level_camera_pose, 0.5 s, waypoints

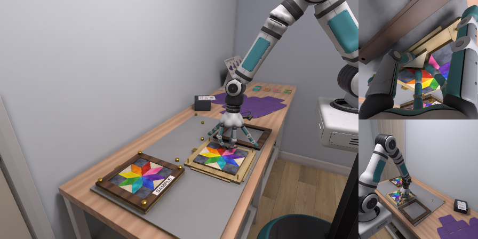R 207 476 809, -7 99 -12, -53 -14 -84, 35, tips 0 -25 147, 109 -35 133, 15 21 146, -15 21 146, -111 -36 131. Base. Camera 520, -1 40 92, 100 3 0
R552619452493599488447486416035t500500500i500500500m500500500r500500500l500500500 B500500500

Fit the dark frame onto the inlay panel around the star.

R549619449493599488447486416035i504499496l499499499
